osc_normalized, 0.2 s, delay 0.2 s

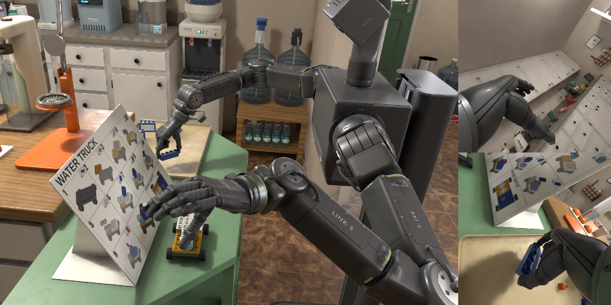R 567 -200 57, 0 0 -100, 76 65 0, 42, tips 13 2 104, 13 76 105, 5 37 60, -9 34 54, -18 33 48. L 420 518 338, 66 56 -50, -38 -32 -87, 81, tips 13 10 103, 18 -89 104, 3 -90 105, -11 -90 102, -24 -88 86. Base. Camera 328 950 690, 3 -88 -47, -100 -6 4

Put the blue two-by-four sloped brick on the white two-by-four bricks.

[-0.099, 0.068, 0.072, 0.000, 0.002, -0.055, 0.05, 0.000, 0.000, 0.000, 0.000, 0.000, 0.000, 0.000, 0.000, 0.000, 0.000, 0.000, 0.000, 0.000, 0.000, 0.000, 0.000, 0.000, 0.000, 0.000, 0.000, 0.000, -1.00, 0.000, 0.000, 0.000, 0.000, 0.000, 0.000, 0.000, 0.000, 0.000, 0.000, 0.000, 0.000, 0.000, 0.000, 0.000, 0.000, 0.000, 0.000]
